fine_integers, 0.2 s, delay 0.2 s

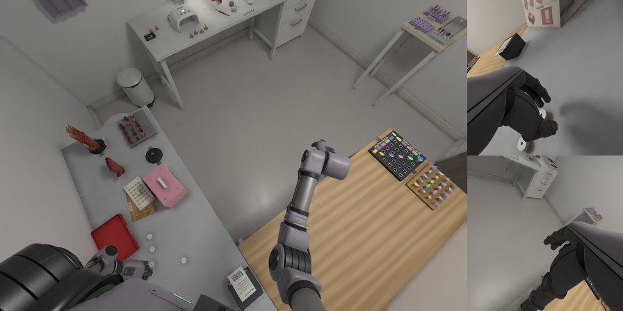R 595 -183 313, 0 0 -100, 100 0 0, 96, tips 15 -12 123, 26 105 124, 5 106 125, -16 106 122, -40 102 103. L -128 345 45, 1 0 -100, -8 100 -1, 33, tips 15 -23 124, 23 -71 125, 5 -71 125, -11 -40 66, -27 -37 59. Base. Camera 211 22 1051, 33 14 -93, 38 -93 0
59459,-18343,31292,-22199,-22198,17,9600,1501,-1205,12306,2592,10542,12444,500,10633,12532,-1610,10618,12174,-3972,10202,10319,-12793,34459,4532,-1195,31319,-83,3340,1485,-2260,12406,2265,-7114,12519,500,-7086,12493,-1134,-4039,6579,-2698,-3730,5944,0,0,0

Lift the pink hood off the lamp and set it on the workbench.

59716,-18471,31474,-22217,-22211,-2,9600,1499,-1201,12307,2591,10539,12445,500,10631,12533,-1610,10615,12175,-3972,10200,10320,-12461,34314,4462,-1193,31298,-93,3382,1475,-2265,12409,2285,-7170,12520,500,-7109,12514,-1151,-4037,6590,-2721,-3722,5950,143,-86,-2
